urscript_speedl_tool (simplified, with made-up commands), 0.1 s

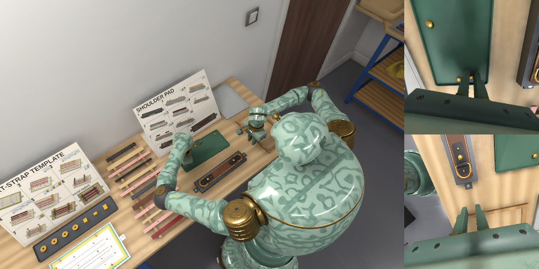R 216 1176 733, -1 100 0, -61 0 79, 18. L -112 1259 653, 0 100 -1, 33 -1 -94, 11. Base. Camera 1277, -2 84 55, 100 3 0

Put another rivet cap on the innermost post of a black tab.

right: speedl(in_tool([0.000, 0.000, 0.000, 0.00, 0.00, 0.00]), a=5)
right: rq_move(213)
left: speedl(in_tool([0.000, 0.000, 0.000, 0.00, 0.00, 0.00]), a=5)
left: rq_move(231)
set_base([0.000, 0.000, 0.00])
